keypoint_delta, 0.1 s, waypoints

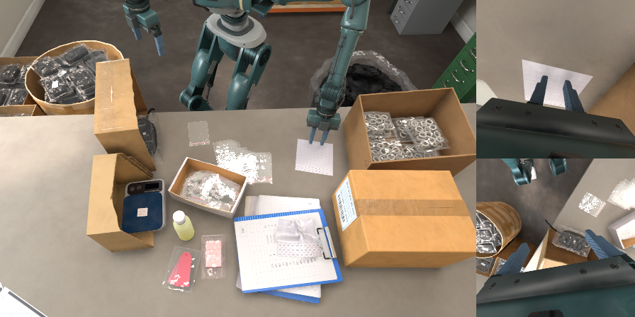R -287 611 831, 0 100 0, 74 0 -67, 110. L 311 899 644, -6 95 -30, 99 1 -17, 32. Camera 928, 1 85 53, 100 -1 0

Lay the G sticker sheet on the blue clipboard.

R500500500 L502504502500500500500500500
